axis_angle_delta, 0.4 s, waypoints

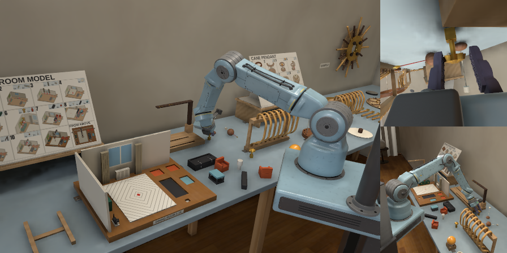R 552 -365 20, -10 -63 -77, 99 -15 0, 34. Base. Camera 176 1079 702, 30 -87 -40, -93 -35 7

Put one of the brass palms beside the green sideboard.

position: 0.0 0.0 0.0; rotation: 0.09 -0.20 -0.98 0.2; gripper: 0.0
base: 0.0 0.0 0.0
